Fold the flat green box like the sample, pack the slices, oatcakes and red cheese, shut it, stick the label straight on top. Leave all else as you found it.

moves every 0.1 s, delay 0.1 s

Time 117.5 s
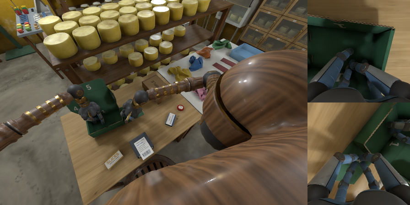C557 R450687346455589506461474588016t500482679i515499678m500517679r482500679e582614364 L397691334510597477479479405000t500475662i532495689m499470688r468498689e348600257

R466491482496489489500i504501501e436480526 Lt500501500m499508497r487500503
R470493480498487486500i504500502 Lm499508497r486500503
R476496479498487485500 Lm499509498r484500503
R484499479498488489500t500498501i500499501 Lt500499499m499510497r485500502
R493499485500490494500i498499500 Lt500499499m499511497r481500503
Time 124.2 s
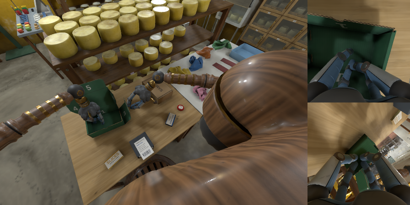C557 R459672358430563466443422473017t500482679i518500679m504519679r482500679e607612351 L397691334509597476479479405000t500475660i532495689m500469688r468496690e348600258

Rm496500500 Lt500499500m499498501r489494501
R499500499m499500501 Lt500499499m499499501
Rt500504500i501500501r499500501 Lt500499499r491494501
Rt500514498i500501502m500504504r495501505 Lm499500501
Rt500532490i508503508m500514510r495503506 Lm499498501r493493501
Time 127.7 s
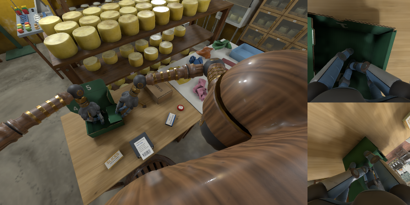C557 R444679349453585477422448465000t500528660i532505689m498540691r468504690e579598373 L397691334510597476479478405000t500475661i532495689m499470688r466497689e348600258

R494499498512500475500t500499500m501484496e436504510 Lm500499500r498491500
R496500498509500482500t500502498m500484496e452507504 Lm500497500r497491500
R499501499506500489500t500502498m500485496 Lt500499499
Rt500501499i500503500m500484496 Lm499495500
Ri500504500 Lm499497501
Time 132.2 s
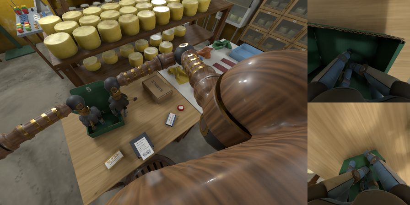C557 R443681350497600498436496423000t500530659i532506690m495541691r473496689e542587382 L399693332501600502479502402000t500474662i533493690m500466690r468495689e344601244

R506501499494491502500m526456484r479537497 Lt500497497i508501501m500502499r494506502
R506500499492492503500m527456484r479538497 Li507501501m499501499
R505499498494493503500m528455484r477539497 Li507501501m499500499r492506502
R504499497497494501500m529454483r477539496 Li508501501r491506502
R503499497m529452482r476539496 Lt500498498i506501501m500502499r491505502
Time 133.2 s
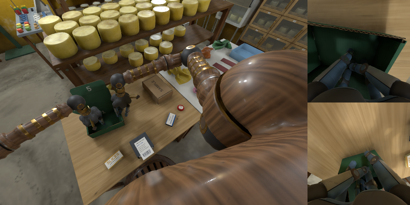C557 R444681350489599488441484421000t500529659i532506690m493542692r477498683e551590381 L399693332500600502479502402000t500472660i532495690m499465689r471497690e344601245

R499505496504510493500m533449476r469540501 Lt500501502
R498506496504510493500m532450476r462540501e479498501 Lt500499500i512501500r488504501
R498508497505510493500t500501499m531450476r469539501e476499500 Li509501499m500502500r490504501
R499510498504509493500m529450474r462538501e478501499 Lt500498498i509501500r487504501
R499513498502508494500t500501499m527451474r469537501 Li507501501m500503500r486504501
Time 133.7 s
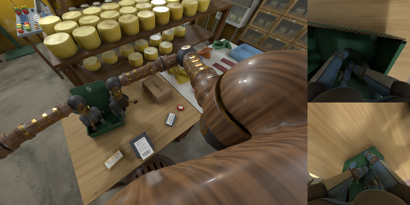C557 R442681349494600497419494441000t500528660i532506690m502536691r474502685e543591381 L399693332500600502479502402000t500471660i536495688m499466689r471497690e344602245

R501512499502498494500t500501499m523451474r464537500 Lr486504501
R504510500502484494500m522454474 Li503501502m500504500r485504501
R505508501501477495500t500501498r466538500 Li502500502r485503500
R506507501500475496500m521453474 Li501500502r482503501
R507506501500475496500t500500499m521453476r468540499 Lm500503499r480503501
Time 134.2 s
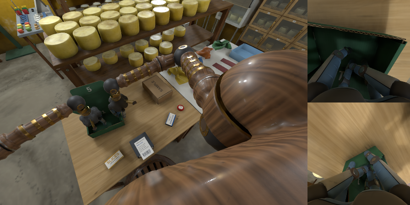C557 R442682349496600499423497436000t500528660i532506690m504536690r471498688e542589382 L399693332501600502479503402000t500472661i538495689m499465690r471497690e344602245

R507506500500476496500t500497503m522453477r471540499e491487503 Lt500499498i500501501m500503499r484503500
R506505500499480497500t500501499m524448475r472541499e495492502 Li500500501m501504499r485502501
R506503500496486499500t500502499m526448475e503500500 Lt500500499m502503499
R506502500492489501500m528447476r472543498e512504499 Lt500498498i505500502m503504499
R506501500490490503500m529447476e517506498 Li501500501r490501502
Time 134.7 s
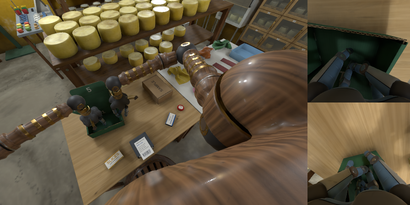C557 R443681350494600495442492419000t500529659i532506690m496541691r468492690e545587382 L400693332502600502479502402000t500473660i533495689m497466690r461498688e344602245

R505500499492492502500t500501499m529449476 Li503500501m502502500r491501502
R504499498495493500500t500501499m530450476r474543499 Lr492500503
Rm530449475 Lr493500503
Rm531449475 Lm501505499r493500503
Rm531448474r473543498 Li501500500r492500503
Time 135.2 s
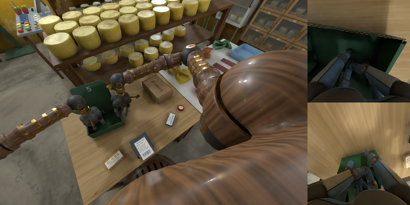C557 R444681350489598487446483418000t500529659i532506690m496539691r468492689e551589381 L400693332502600501479501402000t500473660i534494690m500466690r464497688e344602244

R503499497498495499500r472543498 Lr492500502
R502503495503504495500m532448473r473543498e489515496 Lt500498498i498501500m500502499r492500502
R500507493509514490500m532447473r470543498e476520495 Li498501499m499501499r493500502
R500510494506516493500r470543497e481515496 Lt500499498i497501499m499500499
R500513496500513497500r470540497 Li498501499m500500499
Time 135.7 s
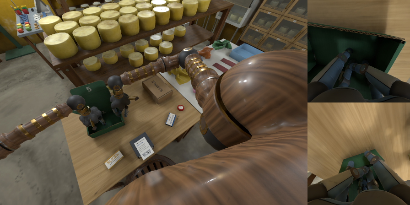C557 R443682350494600495433492426000t500530659i532505690m499537690r467496690e546593380 L399693332501600501479501402000t500473660i535494690m499466689r465497689e344602245

R501515498498510499500t500500499m526452474r471540497 Lt500499499i496502499r494500502
R501516498499507498500t500499500m524453474r473540496 Lt500498499
R501517498499505497500t500499500m523454474r472538496 Lm500501500r495500501
R500518498499505497500r474538496 Lt500499500i496502499
R501517497498503497500t500494505m516456475r476537495 Li495502499
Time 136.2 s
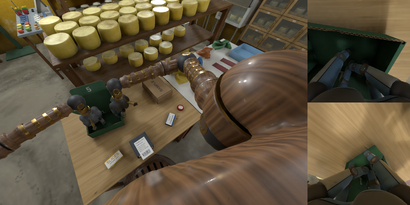C557 R442683349492600497416492446000t500531656i532505690m512532689r463502691e547598379 L399693332500600501480501402000t500472659i535494690m499465689r466497690e343602246

R502515498498501496500t500492507m509458477r479537495
R502513498499499496500t500492507m506460478r483537495 Lr495500501
R502513498499497497500t500490510m503460478r482537495 Lm500502500
Rt500494507m502462481r484536495 Lt500499499i493503499m500503500r496500501
R502512499499496497500t500489511i500503499m500461480r485536495
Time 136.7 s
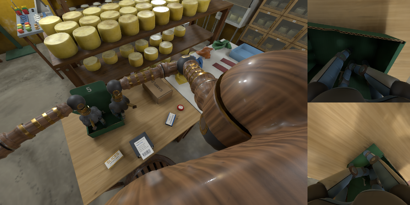C557 R442685349492600498411492456000t500533653i532503690m519528686r459503691e547601378 L399693332501600501480501402000t500472660i536494690m499465689r466497690e343602246

R502507499499498496500t500493507m498464483r487536495 Li491503499m500502500
R502501498501500496500t500490509m496463482r489536496 Li491503498r497499501
R502497497509500499500t500492507i499504500m495466485r491535496 Li491503498
R503493495518499504500t500488511i500505500m493465484e493489504 Li489503497
R504492494524497509500t500495506i500506500m491468487r493532495 Li490502497m500502500r494498501
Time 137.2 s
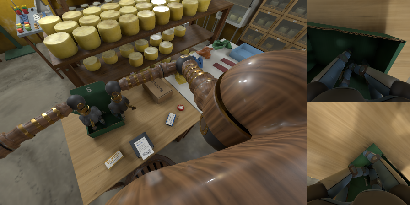C557 R442684348493600503408495461000t500532654i531502689m518528686r456506691e545600378 L399692332501600501480501402000t500472660i535495691m499464690r467498690e344601245

R503493494526496511500t500498503i501506500m490466486r498529495 Lr496498501
R503495493526496511500t500496504m489468487r502528494 Li499500500r492498501
R502496493526496511500t500501500i502506500m488467487r505527494 Li506499502m500503500r492498501
R502496495526492511500t500500501i503506501m486468488r507527494 Lt500499499i506498502m501503500r493497501
R501495497525486509500i503507501m484468488r510525494e483492501 Li503498501m501504500
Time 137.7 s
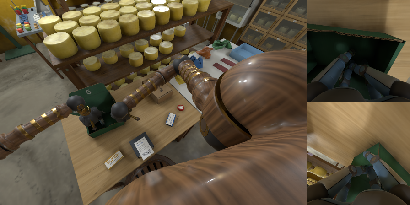C557 R443682347477586546409497459000t500529657i530504689m515530688r450512692e540602377 L399693332500600503480503402000t500472660i526496688m498465690r469497690e344601244

R500496502519481501500t500499501i504509501m484472489r514487501e484474508 Lt500499500m501505498
R497495506512476494500t500498501i503509500m482474489r512479501e489459512 Li501499500m500505498
R496489508504478491500i504508500m481475490r508477502 Lt500498498i502500500m501507498r492499501
R497482508498485490500t500498501m480476490r504485501 Li503500500m501506498r491499501
R499475506492497490500t500498501i497505499m479477490r501491500 Li506499501r491499500
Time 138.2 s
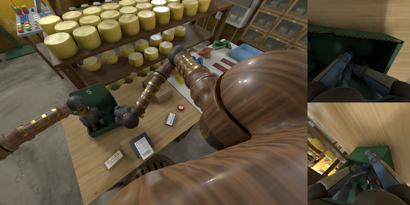C557 R441678348457571555429511430000t500527658i539507691m513526687r467512689e534587381 L399693332501600503480503402000t500472660i527495689m498463690r469496690e344602244

R500471502487507490500i494502499m478478490 Li509498501m501506498
R500474500482512490500t500498501i493501498m488501499e503476503 Li509499501r490498500
R500479500480514491500i493497498m491507501 Lm500502499r491499500
R500487500486510495500t500499501i496495499m493507501 Li509500502m500504499r494499499
R500495500494504498500i500495500m497507501 Li510499503r494499500
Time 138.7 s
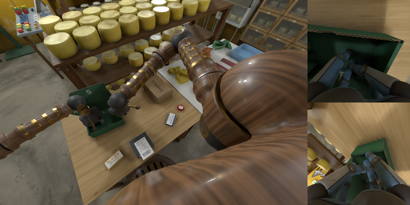C557 R441665349475589538424506435000t500525659i532510689m507528686r469504689e536571384 L399693332500600502480502402000t500472660i529495688m499467689r467496688e344601245

Rt500501500m496502501 Li511499503m500503500
Rt500502500m496501501 Lt500500499i511499503m501503500r496500502
Rt500502499m497499501 Lt500500499i511498503m502504500r496501502
Rt500502499 Lt500501500i512498503m502502500r497501502
R501501500t500502499m499497500 Lt500500499
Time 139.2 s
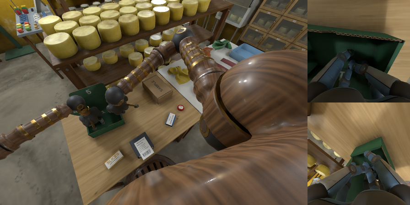C557 R441664348478591534422504438000t500526660i532506689m500533688r468503689e537571384 L399693332501600502479502402000t500473661i528495688m498468689r466495688e344602244

R502501500 Lt500499499r497502502
Li510499503r497503502
Rm500496499 Lm501503499r498503502
Rt500501500 Lt500499499i513499503r497504502
Li510499502m500501499r498504501
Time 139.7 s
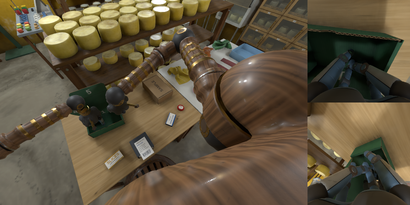C557 R442664348478591534422504438000t500527660i532506689m500533688r468503689e537571384 L398693332500600502479502402000t500474661i528495689m499467689r468494689e344601244

Rt500501500 L503506497i508499501m500500499r495505502
Rt500500499 L503497498498502500500r493505502
Rt500500499 L502482497499504499500i513499502m500501499e496488502
Rt500498501 L499466496501507497500i502500500m499500500r496502501e490481492
Rt500498502 L496458492503510494500i500501499m500499500r498498500e487480481
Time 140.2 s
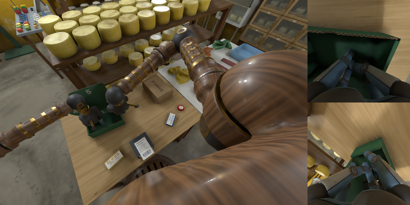C557 R442664348478592534422504438000t500527660i532506689m500532688r468503689e538571383 L399690331500600500476500403000t500473660i531494690m499467688r465499691e344599244

Rt500498502 L492458489505512492500t500499499i499501499m500500501r498497500e487483472
R497500497499504501500m500499500 L486463487506513491500i503501500r502498499e487487463
R488502493496510504500m500501500 L479473486506514490500i499500499m500501500r504499499e489493457
R481503490494517507500m500497500 L469482484508516489500t500498499i506500501e493499452
R478503490491522509500m500499500 L458488482510518489500e496504444
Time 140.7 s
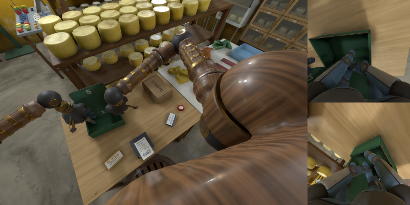C557 R440664347478592533418500443000t500525662i532506689m500532688r468503689e536574383 L393669326516598508456514411000t500473660i524495688m499465689r466497690e336590227

R479504491489525510500 L452492481511518489500m500502500e501510447
R481504492488526511500t500501500m499498500 L450495485511518489500e504513459
R482504493488526511500 L450499492512518490500e506515476
R482505494487526511500 L453502504511516491500
R482507494486526511500m500498500 L458504513510514493500
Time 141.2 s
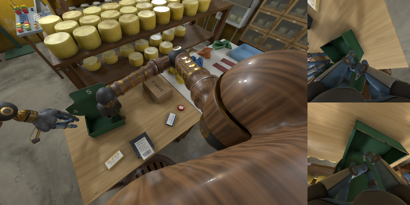C557 R428667342474593525403476490000t500525662i532506689m499533689r468503689e534593380 L368665319540590518435542437000t500472660i524495688m499465689r468496690e337595202

R483511495486526510500t500501499e503539485 L466507522509512494500
R484515495487524509500e502536484 L475509528508511495500
R488521495490517507500m500498500e502532484 L487509529507509497500
R494528496494510504500t500502499e503526486 L500508528506507498500
R498535497498505502500e503522488 L511508526506506498500
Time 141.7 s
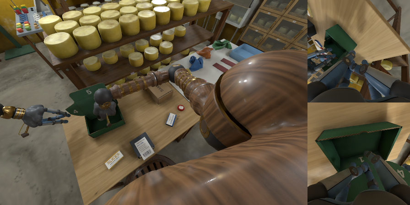C557 R418674339468594514415465540000t500525662i532506689m499534690r468503689e536613371 L351669331556580521430560461000t500472660i524495688m499465689r468496690e339602215

R499538498e502518490 L516507523505505499500
R500532499t500504496e502513492 L514504516503503500500
R501523499t500503497m500497499e502510494 L509502509502502501500
R502516499t500504497e501507496 L505500503
R501510499t500503498 L503499500
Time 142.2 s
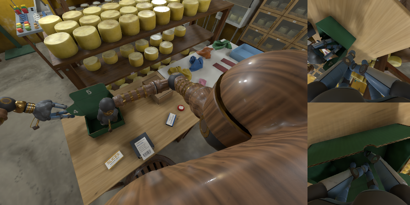C557 R417692338467593514418465544000t500526662i532506689m499536690r468503689e537622366 L356672341560577522429564471000t500472660i524495688m499465689r468496690e342606225

Rt500504497r500499500
R500507499r498498501
Rt500502498r497497501
Ri498500500m500497499
Rr497496501
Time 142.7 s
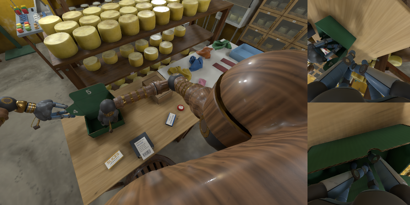C557 R416693339467593516418464544000t500528661i532506689m499536690r471506688e536623366 L356672342560577522429564472000t500472660i524495688m499465689r468496690e341606226

Rm500498500
Ri500499500 L501498500
Rt500502498m500499500r497495501 L501498501
Rm500496499r496495502
hold
Rt500502498r494495502
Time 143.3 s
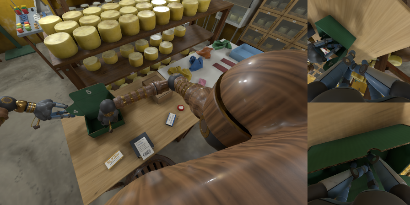C557 R416693339467593516418464544000t500527661i531505689m499536690r471505689e536623366 L356672342560577522429564472000t500472660i524495688m499465689r468496690e341606226

Ri501500500r493495501 L502499499
Rt500501498m500498499r492494501 L504500494499500497500
Rt500501499 L506501487498501493500
Rt500500499i501500501m500499500r492493501 L508501482498500494500e501505491
Rt500503498m500499500r491493501 L510500480499499498500
